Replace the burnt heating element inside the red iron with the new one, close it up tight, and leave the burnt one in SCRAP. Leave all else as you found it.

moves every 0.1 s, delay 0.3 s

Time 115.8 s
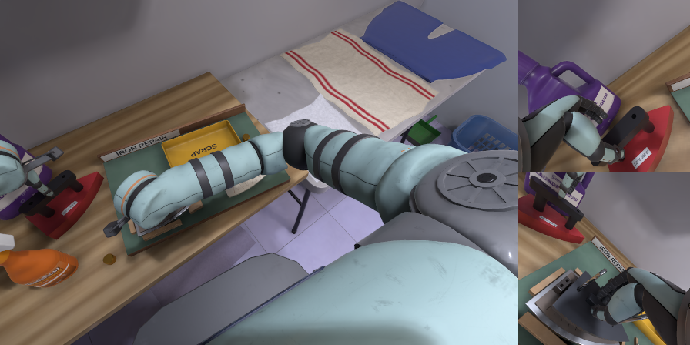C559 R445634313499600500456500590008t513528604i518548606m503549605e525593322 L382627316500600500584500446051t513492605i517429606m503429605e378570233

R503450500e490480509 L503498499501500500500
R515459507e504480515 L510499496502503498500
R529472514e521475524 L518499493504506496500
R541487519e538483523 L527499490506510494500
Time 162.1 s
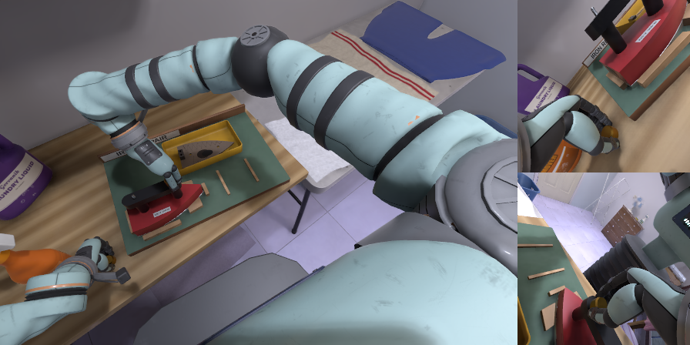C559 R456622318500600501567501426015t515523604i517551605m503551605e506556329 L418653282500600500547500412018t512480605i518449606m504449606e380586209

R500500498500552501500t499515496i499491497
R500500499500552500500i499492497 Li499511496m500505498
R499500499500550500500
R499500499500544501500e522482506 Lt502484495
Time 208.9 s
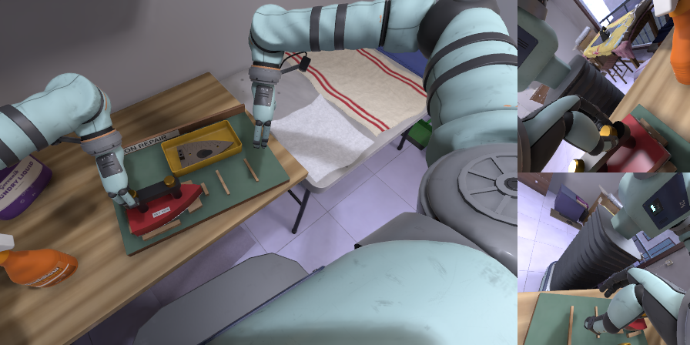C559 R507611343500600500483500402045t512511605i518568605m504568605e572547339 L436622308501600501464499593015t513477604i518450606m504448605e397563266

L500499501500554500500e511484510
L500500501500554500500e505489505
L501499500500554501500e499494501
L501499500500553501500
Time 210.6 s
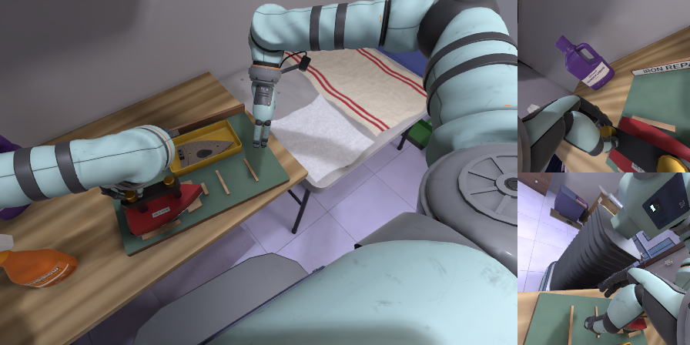C559 R506611343500600500483500402045t512511605i518568605m504568605e572547339 L436622309500600500600500495017t512478605i518450606m504447605e400561268

L499498497500446500500t501506500i500488500m500494500
L499498496500446500500t500502500i500488499
L499498496500446500500i500493499
L500498497500446499500i500499500
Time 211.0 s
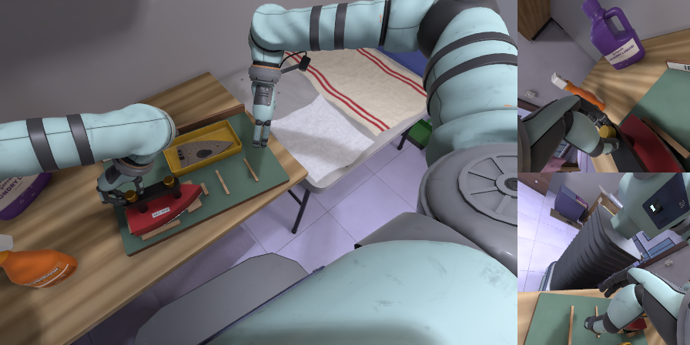C559 R506611343500600500483500402045t512511605i518568605m504568605e571547339 L435622309501600500586499551022t512481605i518447606m504444605e406552274

L501498497500447499500t500499500i500502500
L500499497500447500500i500503500
L500499497500447500500i500502500
L501499498500446499500e470513475
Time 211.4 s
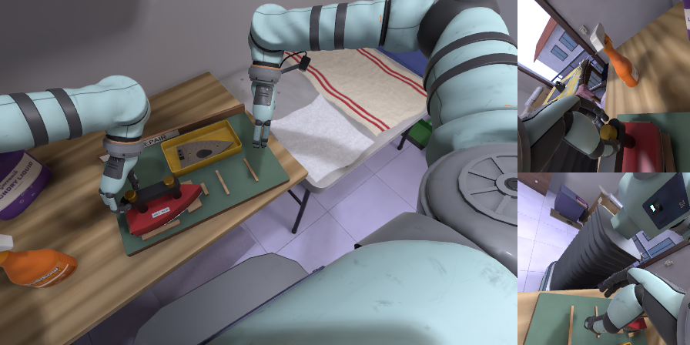C559 R506611343500600500483500402045t512511605i518568605m504568605e572547339 L436622308500600500520500598032t512483605i518436605m504440605e407549275

L501499498501446499500
L500499497501447499500
L500499498501447499500
L501499498500447500500e475493469
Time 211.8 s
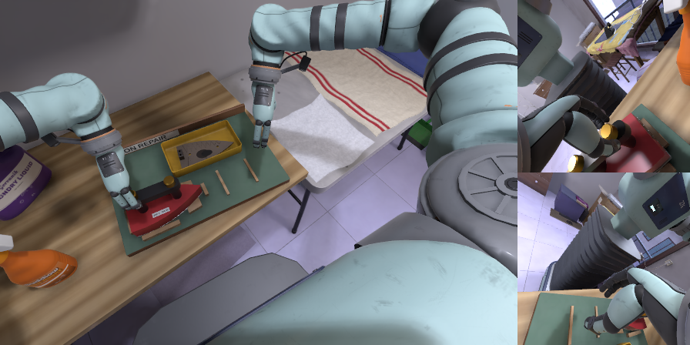C559 R507611343499600500483500402045t512511605i518568605m504568605e572547339 L436622307500600500441500581031t513482605i518439605m504440605e396551267

L502499499500449500500
L501499499501455499500
L501498499502462499500e491479485
L502498498501473500500
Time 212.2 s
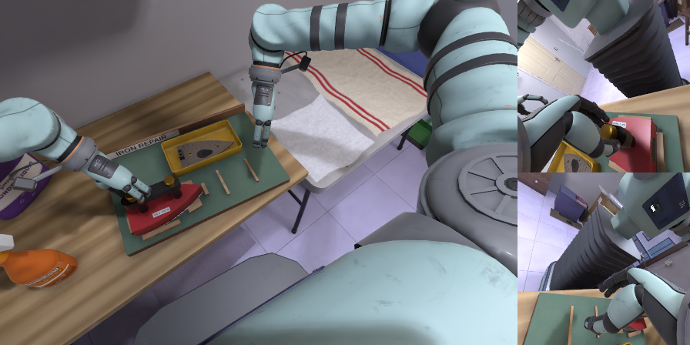C559 R507611343500600500483500402045t512511605i518568605m504568605e572547339 L437622308499600499400499501030t513482605i518439605m504440605e382549251

L502498498501483500500
L501499499500492499500
hold
L500499499500500500500
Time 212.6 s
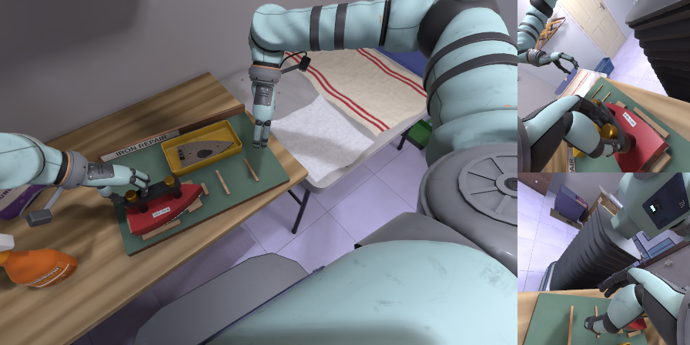C559 R507611343500600500483500402045t512511605i518568605m504568605e572547339 L437622308500600500411500455030t513482605i518439605m504440605e380542247

hold
hold
hold
hold
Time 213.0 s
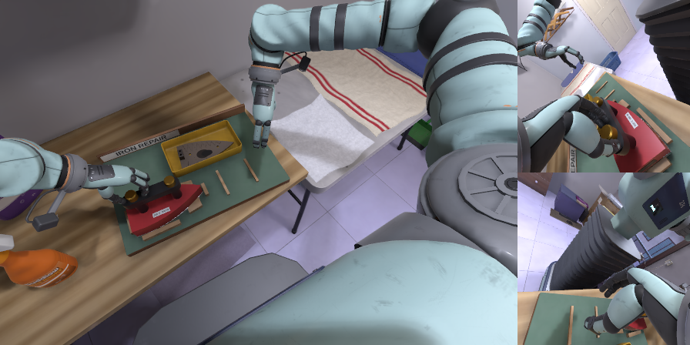C559 R507611343500600500483500402045t512511605i518568605m504568605e572547339 L437622308500600500414500448030t513482605i518439605m504440605e380540247

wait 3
L499498499t500494500i500505500m500505500
L497497499t500490500i500510500
L498497499500502501500t500495500i500507500m500505500
L500498499500506501500t500498500i500505500m500505500
L500498499500516500500t500501500i500500499m500505500
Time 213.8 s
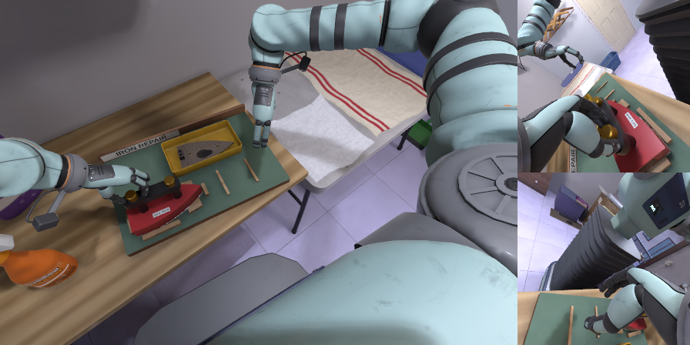C559 R507611343500600500483500402045t512511605i518568605m504568605e572547339 L437622308500600500414500448028t513481605i518440605m504440605e380540247

L500499499500528500500t500494499i500503499m500500499
L500499499500538500500t501489497i499507498m500501499e509522515
L500499499500546500500t501484495i499511497m500503498
L501498499500551500500
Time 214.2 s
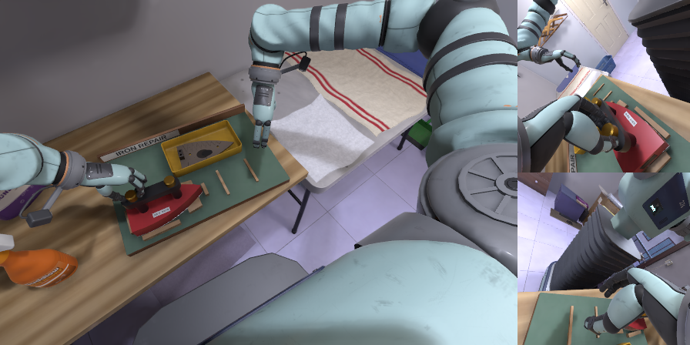C559 R506611343500600500483500402045t512511605i518568605m504568605e572547339 L436621308499600500409499459019t513477605i518445606m504447606e379543247

L501498499500553500500i500512497m500504499e527508534
L501498499500554501500
L501498498500554501500
L501498498500554501500e533499529
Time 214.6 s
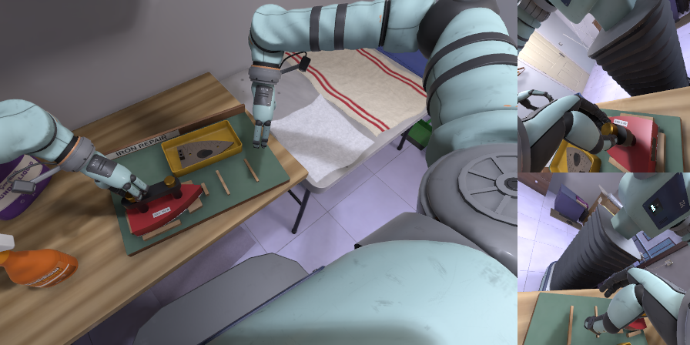C559 R507611343500600500483500402045t512511605i518568605m504568605e572547339 L436621308500600500403500525016t512475604i517445605m504447605e386552255

L500498498500554501500
L500499498500554502500
L500499499501554502500
L500498499501554501500
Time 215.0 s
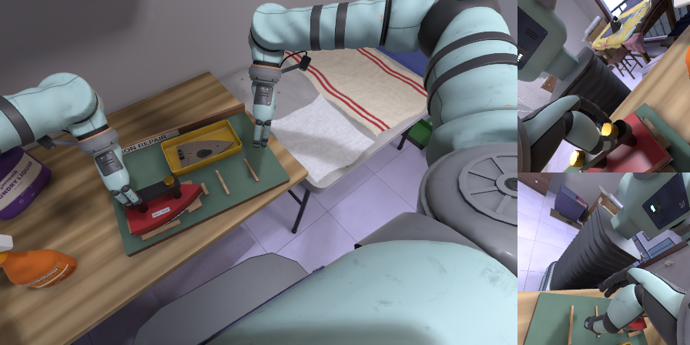C559 R507611342500600500483500402045t512511605i518568605m504568605e572547339 L437621308501600500452500588015t512475604i518446606m504448605e398553268

L499498499501554501500
L499499499501554501500e502501501
L500498499501554501500e498500499
L500498499501554501500t503485496i499511496m500502499
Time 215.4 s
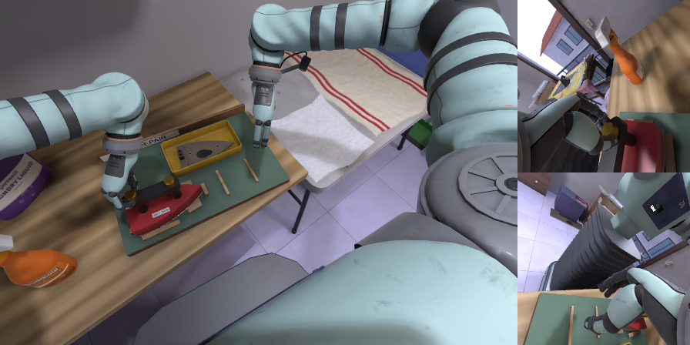C559 R507611343500600500483500402045t512511605i518568605m504568605e572547339 L436621308501600500532500595015t512475604i519446606m504448605e407553274

L500499499500552501500
L500498499500542501500
L499498499501529500500
L499498499501515500500
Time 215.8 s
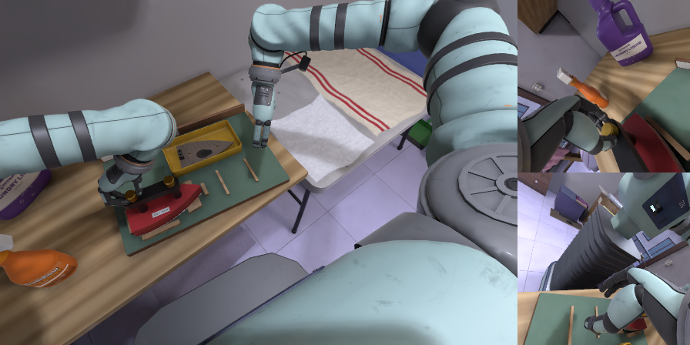C559 R506611343500600500483500402045t512511605i518568605m504568605e572547339 L436621308500600500592500540015t512475604i518446606m503447605e405554273

L500498499500505500500
hold
hold
Lt503489496i499509497m500502499
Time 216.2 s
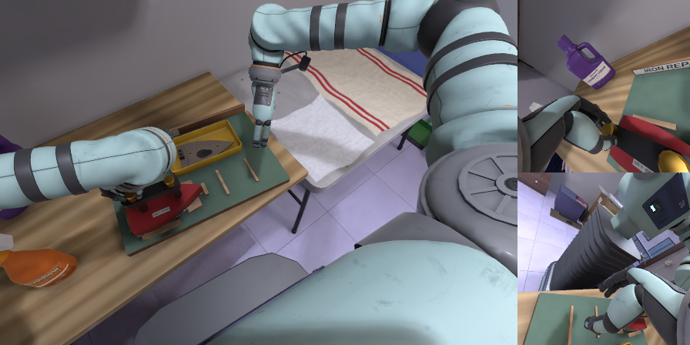C559 R507611343500600500483500402045t512511605i518568605m504568605e572547339 L436621308500600500600500494015t512475605i518446605m503448605e400562268

L500498499500498500500t501496499i500503499m500501500
L500498499500496500500t500501500i500499500m500499500
L500498499501492500500t500501500i500499500m500498500
L500499499500474500500t500502500i500498500m500498500
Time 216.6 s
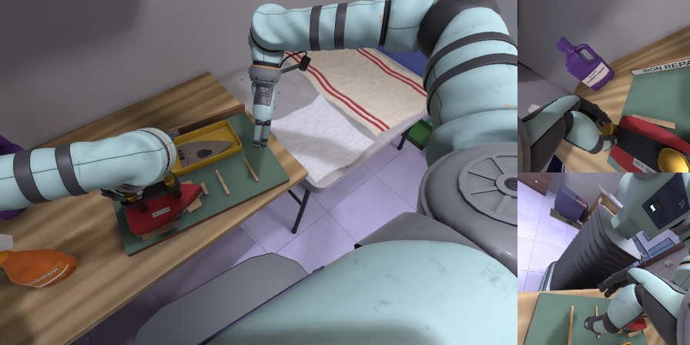C559 R507611343500600500483500402045t512511605i518568605m504568605e572547339 L436621308500600500600500493015t512475605i518446605m503447605e400562268

L500499498500455499500t501502500i500498500m500497500
L500498499500447500500t501506500i500495500m500494500e518481514
L499498499500446500500
L499498498500446500500t501503500i499497500
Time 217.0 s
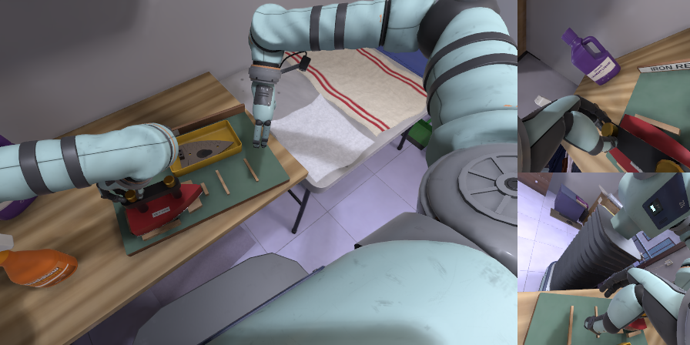C559 R507611343500600500483500402045t512511605i518568605m504568605e572547339 L436622308500600500599500513020t511477605i519444606m503446605e402558271

L499498498501446499500
L499498498501447499500
L500499498500447500500
L500499499500447500500
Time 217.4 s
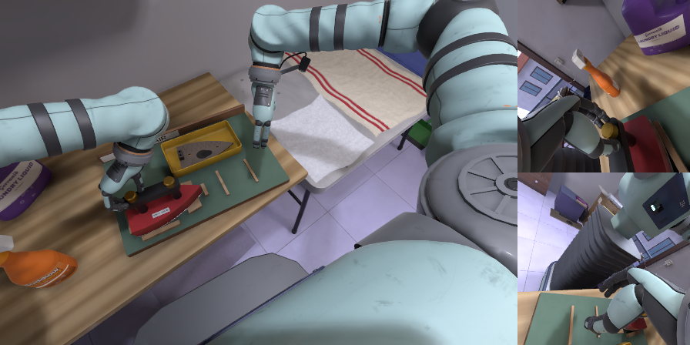C559 R506611343500600500483500402045t512511605i518568605m504568605e571547339 L436622308499600500558501582030t512482605i518440606m503440605e408551275

L499499499500447499500
L499499498501446499500e470510477
L499499498501447500500
L499499497501447499500e467513466
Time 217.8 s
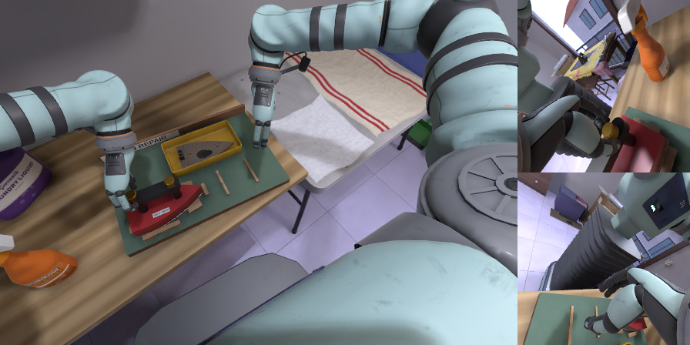C559 R506611343500600500483500402045t512511605i518568605m504568605e572547339 L436622308499600500479500598030t513482605i518439606m503440605e404550273

L499498498501446499500
L499498498501447499500
L500499498501449500500
L500499498501455500500
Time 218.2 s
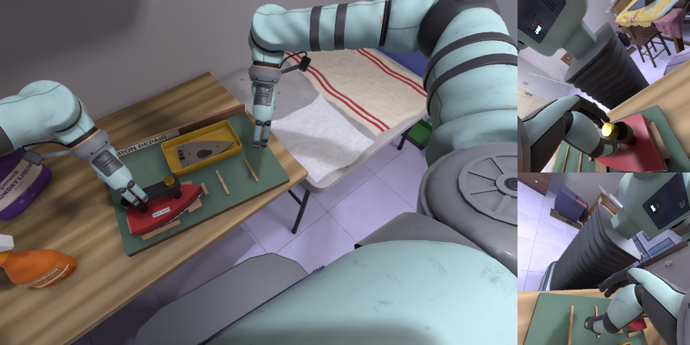C559 R507611343500600500483500402045t512511605i518568605m504568605e572547339 L437622308499600500414499550030t513482605i518439606m503440605e390554260

L501499498501462499500e489483483
L501498498501473499500
L501498498501483499500
L501499498500492500500
